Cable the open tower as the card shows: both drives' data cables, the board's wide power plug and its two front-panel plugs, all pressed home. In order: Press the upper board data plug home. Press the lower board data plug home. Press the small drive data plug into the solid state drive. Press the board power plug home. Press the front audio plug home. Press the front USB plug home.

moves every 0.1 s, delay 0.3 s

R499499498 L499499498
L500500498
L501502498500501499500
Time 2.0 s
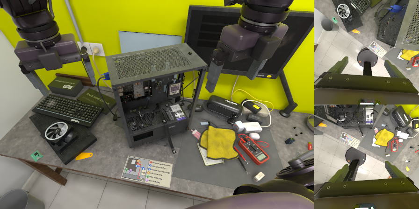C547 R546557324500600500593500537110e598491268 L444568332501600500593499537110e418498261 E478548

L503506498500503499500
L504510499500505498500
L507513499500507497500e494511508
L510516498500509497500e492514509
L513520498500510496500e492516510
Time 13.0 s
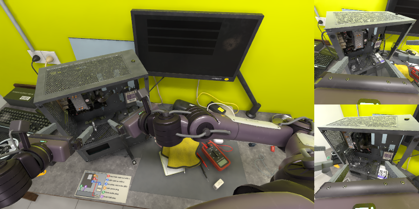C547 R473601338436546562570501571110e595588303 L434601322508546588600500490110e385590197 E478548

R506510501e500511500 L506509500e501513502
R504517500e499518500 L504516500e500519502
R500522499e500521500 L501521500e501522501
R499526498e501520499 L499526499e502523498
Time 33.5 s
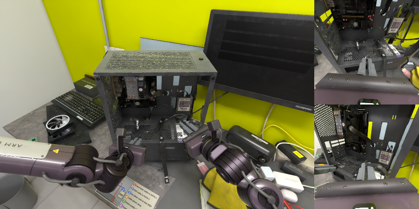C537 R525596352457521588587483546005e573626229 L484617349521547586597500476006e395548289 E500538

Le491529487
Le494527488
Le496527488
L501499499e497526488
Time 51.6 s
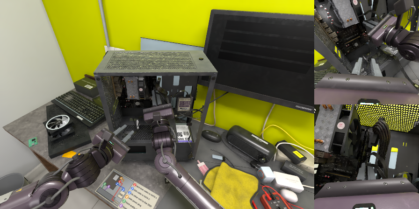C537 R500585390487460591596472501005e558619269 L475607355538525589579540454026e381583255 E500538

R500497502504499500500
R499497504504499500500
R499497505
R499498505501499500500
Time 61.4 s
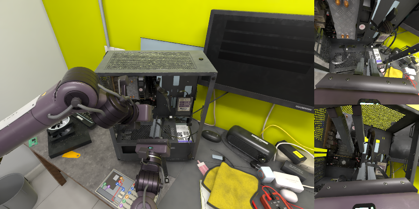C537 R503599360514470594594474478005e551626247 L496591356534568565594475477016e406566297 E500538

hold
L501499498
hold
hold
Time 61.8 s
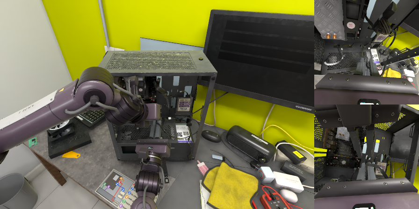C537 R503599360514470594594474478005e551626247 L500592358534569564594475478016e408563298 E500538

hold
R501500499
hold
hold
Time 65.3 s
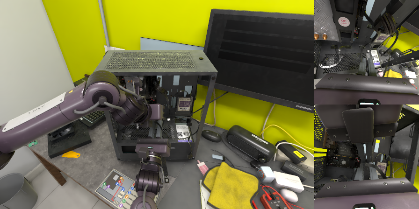C537 R503599360513468594594474478014e551626247 L502596362534569564594475478006e410565299 E500538

R501501500513496497500
R501501500514496497500
R501501499514496497500
R501500498512496497500
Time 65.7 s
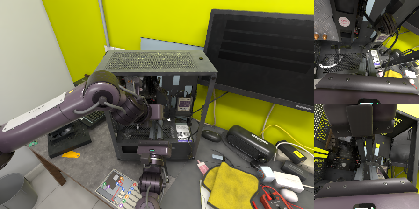C537 R503599360508454588594474478014e554626249 L502596362534569564594474478006e410565299 E500538

R501500499509497498500
R501500499506498499500
R501498499
R501498500501500500500
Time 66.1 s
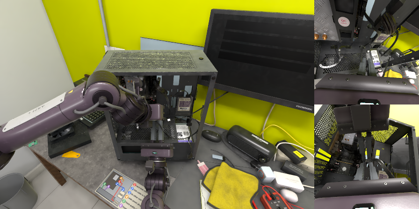C537 R503600360501439579594474479014e555626252 L502596362534569564594474478006e410565299 E500538

hold
hold
hold
R500499499500500500486
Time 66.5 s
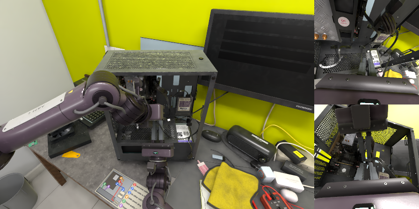C537 R503600360500436577594474479014e555625253 L502596362534569564594474478006e410565299 E500538

hold
R501499498
hold
R501499499
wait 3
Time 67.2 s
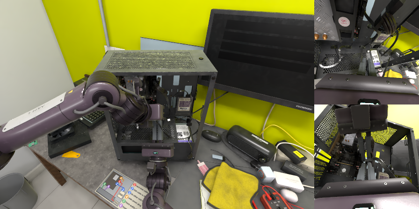C537 R503600360500436577594474479005e555625253 L502596362534569564594475478006e410565299 E500538

L501499498
hold
hold
L501499498500500500514
L501499498500500500511
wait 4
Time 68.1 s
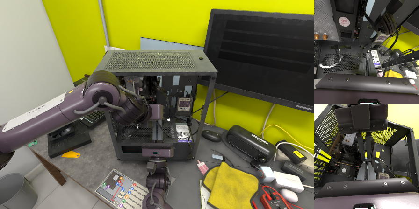C537 R503600360500437577594474479005e555625253 L502596361534569564594475478020e410565299 E500538

hold
hold
L500499499
L499497497
L498494494
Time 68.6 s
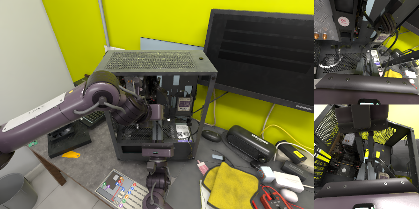C537 R503600360500437577594474479005e555625253 L502596361534569564594475478017e410565299 E500538

L495491491501501500500
L490492489504503502500
R500498500499500500500 L485494488507505504500
R500497502496500501500 L481497488510506506500
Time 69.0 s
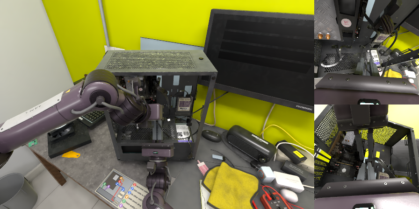C537 R503600360500437577594474479005e555625253 L501593359534569564594475477017e408565298 E500538

R499495505494500502500 L477500489512508507500
R499495507491499502500e503498504 L475502490513510507500
R499493509489499503500e505498504 L475501490514510507500
R499493509488499503500 L478503491515509508510
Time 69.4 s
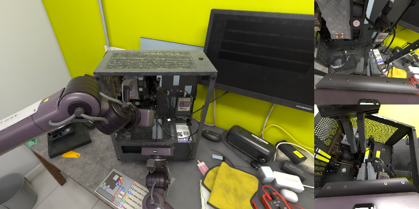C537 R502599362501441581595475480005e555625253 L492592355535562570593487465017e397566290 E500538

R499493509487499503500 L481507494515508508500
R500493512488499503500 L485511497515506508500
R500491515490498503500 L489514501516505508500
R499489519492497502500 L491516504517504508500
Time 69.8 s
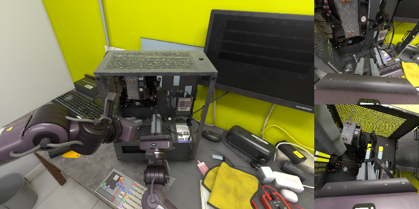C537 R502596366502456590596476486005e557625254 L482595352539550577587506452017e383568273 E500538

R499486524495497501500 L492517505517503508500
R500486525499495500500 L493516504515502507500
R500485524502493499500 L495512503512502506500
R500485521505493498500 L498507502509501504500
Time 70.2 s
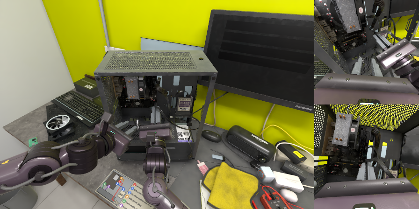C537 R501592375500467595597477492005e556624259 L478602353539535585582529451027e379571262 E500538

R501488518508494497500 L499503500505501502500
R501491514509495498500 L500501499
R500494511508496499500 L501500499501500500500
R500496508506498499500
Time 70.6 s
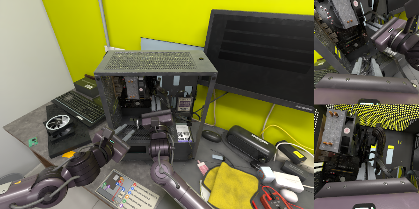C537 R500586385490461592597475500005e559621267 L475606354539526589579540454027e379574260 E500538

R501497506504499499500 L501499499
R501498504
hold
hold
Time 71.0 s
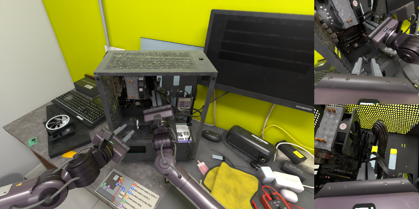C537 R500585390485453587596473501005e559619271 L475606355539525589579541454027e379574260 E500538

hold
R501499501
R501499504
R501499506
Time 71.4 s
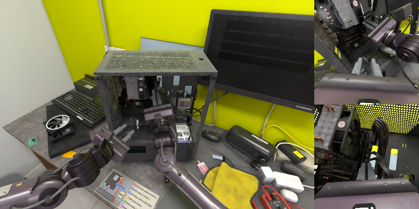C537 R500584390485453587596473501005e559618271 L475606355539525589579541454027e379574260 E500538

R501499505501500500500
R501499504
R500499504
hold
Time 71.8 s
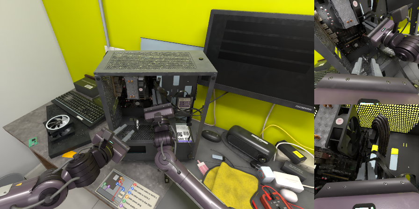C537 R500585392485452586596473501005e558618273 L475606355539525589579541454027e379574261 E500538

hold
hold
R501500500500500500500
hold
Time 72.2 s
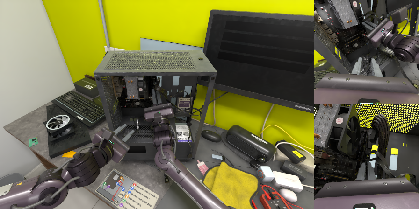C537 R500585393486451586596473501005e557617273 L475606355539525589579541454027e379575261 E500538

hold
hold
R501499499500500500500
hold
hold
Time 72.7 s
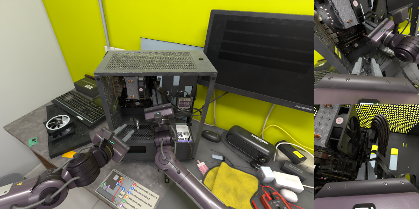C537 R501585392486451586596473501005e558618273 L475606355539525589579541454027e379575261 E500538

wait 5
R501499498500500500514
R501499498500500500504
R501499499
R501501500
R501503502
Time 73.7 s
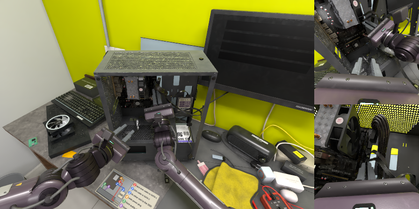C537 R501585392486451586596473501005e558618272 L475606355539525589579540454027e379574260 E500538

R501505502499500500500
R502505500498500500500
R502506498496501501500
R503508495494501502500
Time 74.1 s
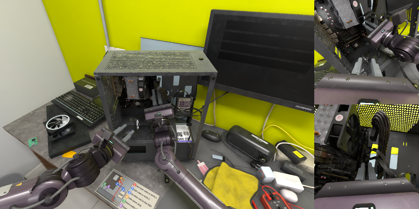C537 R501586393486452586596473501008e557618273 L475606355539525589579541454027e379574260 E500538

R502511490490501504500
R503513486486502506500
R502515480483501507500
R501516475482500508513
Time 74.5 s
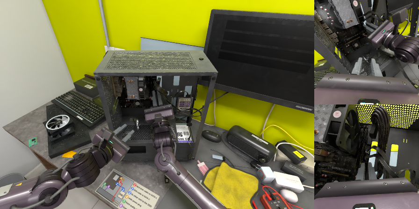C537 R501588392488458590597476502009e558619270 L475606354539525589579540454027e379574260 E500538

R503519473483501507500
R505514473485502505500
R511512473487504499500
R518511472489506493500
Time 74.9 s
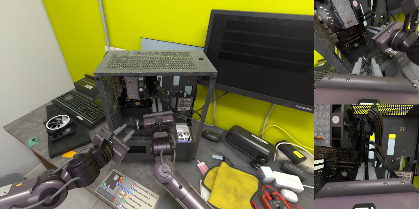C537 R502595382492481598599487506009e557623260 L475606355539525589579540454027e379574260 E500538

R522511471490507489500
R524512470491507487500
R525512471491508486500e506503487
R524511472491508487500
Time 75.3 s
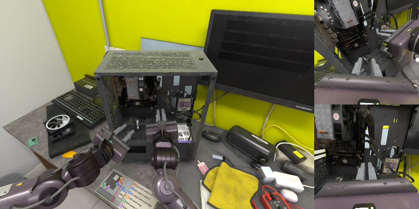C537 R508600370499500600598480501017e559626251 L475606355539525589579541454027e379574261 E500538

R519509477493507489500
R514505484495505492500
R508502491
hold
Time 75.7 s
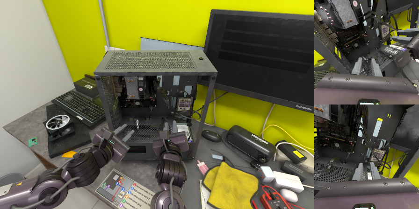C537 R517605359510512599592461495022e561627244 L475606355539525589579541454027e379574261 E500538

R502500499
hold
R502500500500500499500
R506499503500500493500 L505500501501501503500
R511499508500501487500 L509500503503503507500
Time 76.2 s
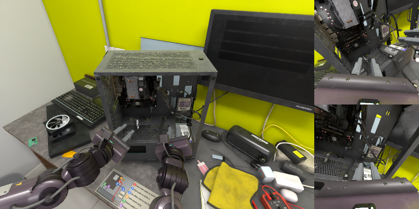C537 R519606357513513598591458494022e561627243 L475606355539525589579541454027e379574261 E500538

R513499511500501484500 L512500504503504508500
R514498510500500483500 L511500504503504508500
R514498509500500483500 L511499504503504508500
R513498509501501483500 L511499504503503508500
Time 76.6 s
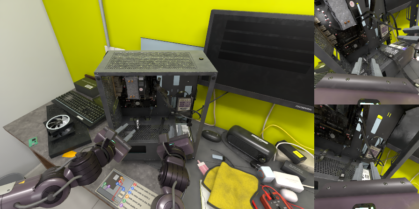C537 R522606359515512598584446493022e563627246 L478606356539526588575547453027e381576263 E500538

R513499510501501484500 L511500504503503508500
R512499511500500484500 L510501504503504509500
R511499512500500486500 L510500504504504509500
R510499513500500490500 L511499504504503508500
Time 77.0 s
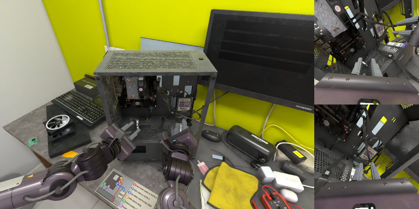C537 R528606364519507598567426492022e568626250 L482606358541527587566557451027e383577267 E500538

R508498514500500494500 L511500504503503508500
R506498514500500497491 L511500504503504508500
R504496511501500499500e502496511 L511499504503504508500
R503494507502500500500 L510500504503504508500
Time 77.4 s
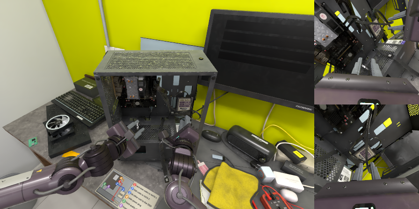C537 R532606370520503598552415492022e571624254 L486607361542527586555568452027e385578271 E500538

R502491503505500500500 L508500503503503506500
R501490499508501499500 L506499502502502504500
R500490497512501499500 L504499500501501503500
R499490496515501499500
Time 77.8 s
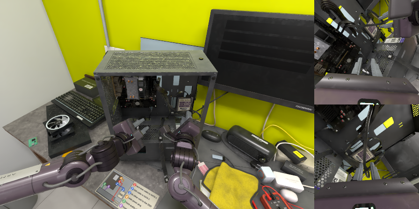C537 R533604375520501598551414490013e572623257 L491607363544529585544576452027e388579274 E500538

R499491496516501498500 L501500499
R499491495517501499500
R499493496514500499500
R499494496510500499500
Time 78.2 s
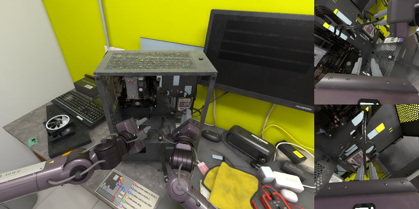C537 R533600374521482596549417473013e572623257 L492607363544529585541578452027e388579275 E500538

R500496497507501499500
R500498498
R501499499501500500500
hold
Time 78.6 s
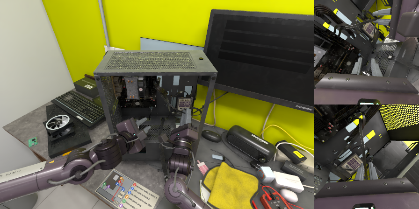C537 R532597373522464591547422458013e570623258 L492607364544529585541578452027e388579275 E500538

R501499499500500500487
hold
hold
hold
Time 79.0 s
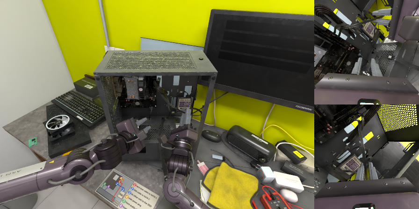C537 R532597373522462590547423457013e570623258 L492607364544529585541578452027e388579275 E500538

hold
hold
hold
hold
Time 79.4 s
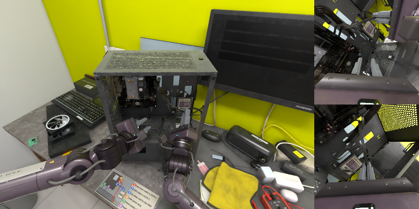C537 R532597373522462590547423457003e570623258 L492607364544529585541578452027e389579275 E500538

hold
hold
R500495493501500500500 L510501505503503506500
R500491489503500500500 L519502510506506511500
R500490488503500500500 L522502512507506513500e517499521
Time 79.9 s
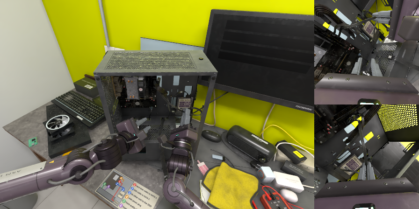C537 R532597373522462590547423457003e570623258 L492607364544529585541578452027e389579275 E500538

R500489488503500499500 L522503512507506513500
R499489487503500499500 L522503512507507513500
R498490487503500500500 L521503512506507513500
R499492489502500500500 L520502512506506512500
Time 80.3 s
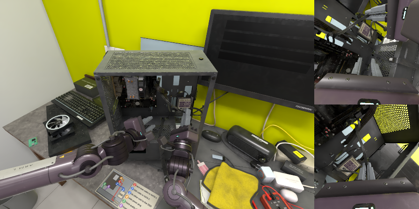C537 R532594369521459589547424454003e572623256 L499609368546529584524587457027e395579283 E500538

R500494492 L520502511506506512500
R501496495501500500500 L517502508505505510500
R501497497 L512501506504503507500
R500498498501500500500 L507501503502502504500
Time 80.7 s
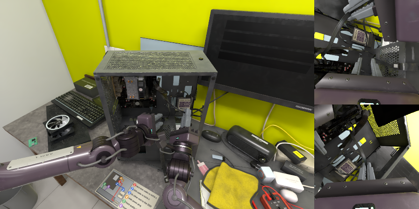C537 R531590364521457588546425452003e573624255 L508610374549530582503593464027e403579290 E500538

L503499501501501502500
hold
hold
hold
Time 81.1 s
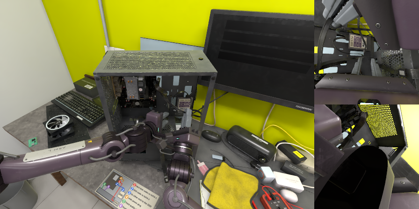C537 R531589363521456587546426451003e572624255 L513611377550531581492595469027e406578293 E500538

hold
hold
hold
L499499499
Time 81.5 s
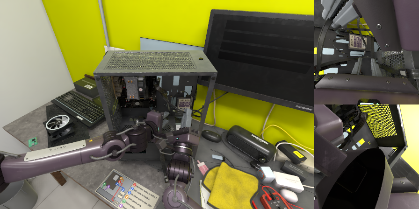C537 R531589363521456587546426451003e572624255 L513611377549531581492595469027e406578293 E500538

hold
hold
hold
L506501509504501504494
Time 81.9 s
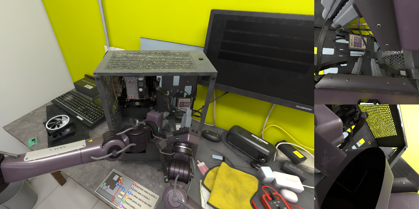C537 R531589363521456587546426451003e572624255 L512611377549531581492595469027e406578292 E500538

L511503518508501508500
L513504520508501508500
L511504518506501506500
L508503514504501504500
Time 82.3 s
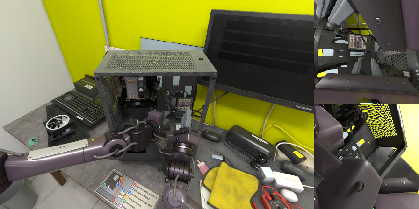C537 R531589363521456587546426451003e573624255 L515612381549529583486596475027e410578295 E500538

L506502510e513499507
L506501508e511498506
L505501508
L503501504
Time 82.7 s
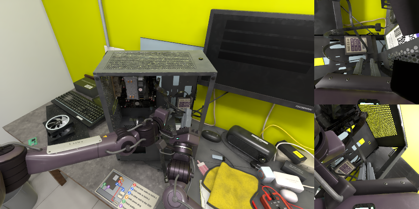C537 R531589363521456587546426451003e572624255 L519614388548527584480596481021e416578298 E500538

hold
hold
L500499498500500500480
hold
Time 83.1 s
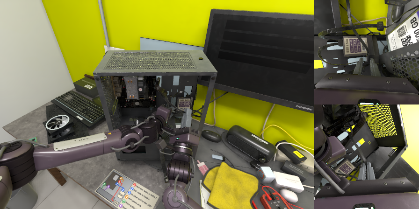C537 R531589363521456587546426451003e572624255 L520614391548527584480596481021e418578299 E500538

L500500499
hold
hold
hold
hold
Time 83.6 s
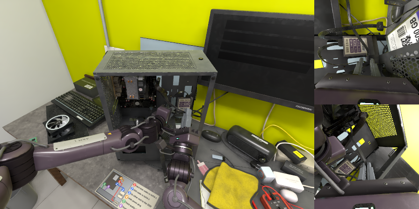C537 R531589363521456587546426451003e572624255 L520614391548527584480596481011e418578299 E500538

hold
hold
hold
R500499499500500500514
R500499499500500500511
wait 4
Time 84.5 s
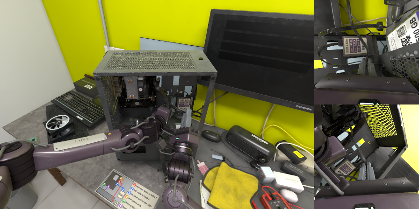C537 R531589363521456587546426451004e572624255 L520614391548527584480596481006e418578299 E500538

hold
R500500498
R500501495
R499503491 L499498497501500499500
R498505488 L498497494501500496500
